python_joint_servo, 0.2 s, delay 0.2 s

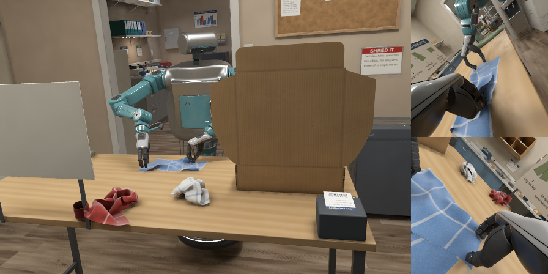R joints 79 31 -82 88 42 -59 52, 619 -114 19, 4 1 -100, 97 23 4, 43, tips 15 18 125, 21 76 126, 4 76 125. L joints 70 41 -75 94 77 -40 -12, 554 98 14, 9 -15 -98, -52 84 -18, 0, tips 15 -50 120, 22 -54 125, 5 -51 123. Torso joints 255. Base. Camera 1977 568 536, -93 -27 -27, -26 96 -7
right.servo_j([1.371, 0.536, -1.432, 1.531, 0.732, -1.032, 0.913])
right.gripper.move(0.043)
right.move_thumb(0.015, 0.018, 0.125)
right.move_index(0.021, 0.076, 0.126)
right.move_middle(0.004, 0.076, 0.125)
left.servo_j([1.216, 0.720, -1.302, 1.635, 1.341, -0.696, -0.218])
left.gripper.move(0.000)
left.move_thumb(0.015, -0.050, 0.120)
left.move_index(0.022, -0.054, 0.125)
left.move_middle(0.005, -0.051, 0.123)
torso.move(0.255)
base.move(0.000, 0.000, 0.000)

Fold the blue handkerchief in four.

right.servo_j([1.377, 0.533, -1.461, 1.518, 0.731, -1.008, 0.928])
left.servo_j([1.216, 0.718, -1.303, 1.631, 1.343, -0.695, -0.221])
left.move_thumb(0.019, -0.073, 0.106)
left.move_index(0.019, -0.031, 0.113)
left.move_middle(0.005, -0.043, 0.119)
